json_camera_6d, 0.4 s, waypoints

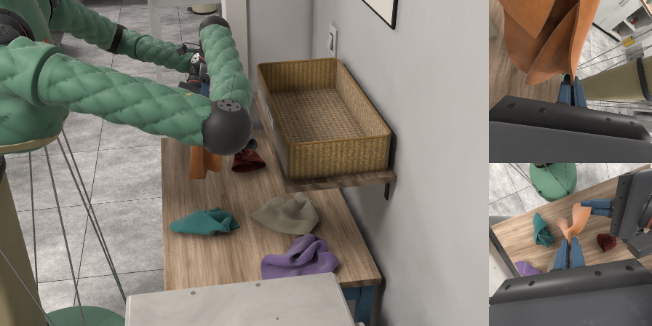R -121 -187 1773, -19 84 51, -3 -52 85, 6. L -184 -124 1872, -26 91 -32, -94 -31 -15, 3. Base. Camera 1871, -3 -85 -52
{"right": {"position": [-0.121, -0.187, 1.773], "rotation": [-0.982, -0.144, -0.122, -0.030, -0.520, 0.854], "gripper": 0.006}, "left": {"position": [-0.184, -0.124, 1.872], "rotation": [0.235, -0.260, -0.936, -0.938, -0.314, -0.148], "gripper": 0.003}, "base": [0.000, 0.000, 0.000]}

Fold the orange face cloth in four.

{"right": {"position": [-0.127, -0.191, 1.770], "rotation": [-0.962, -0.266, 0.057, 0.192, -0.516, 0.835], "gripper": 0.006}, "left": {"position": [-0.183, -0.148, 1.875], "rotation": [0.206, -0.199, -0.958, -0.957, -0.243, -0.155], "gripper": 0.003}, "base": [0.000, -0.001, 0.001]}
